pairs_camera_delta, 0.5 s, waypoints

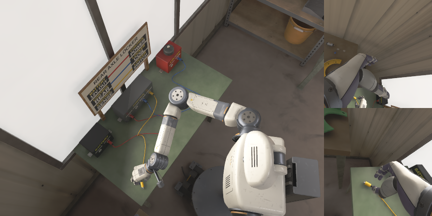R -104 383 1391, 4 49 87, -96 25 -10, 26, tips 15 26 124, 23 68 126, 6 68 125, -10 41 66, -21 39 60. L -107 387 812, -68 -48 55, 53 -84 -7, 96, tips 15 12 123, 21 -106 124, 4 -106 125, -13 -107 122, -28 -104 102. Base. Camera 2265, -4 -40 -92

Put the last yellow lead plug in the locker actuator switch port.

R: position x=-3 y=+22 z=+53 rotation rx=+0.0 ry=-0.3 rz=-0.9 grip=+1 thumb thumb_x=+0 thumb_y=-1 thumb_z=+0 ring ring_x=+0 ring_y=+0 ring_z=-1 little little_x=+0 little_y=+0 little_z=-1 | L: position x=+0 y=+0 z=+0
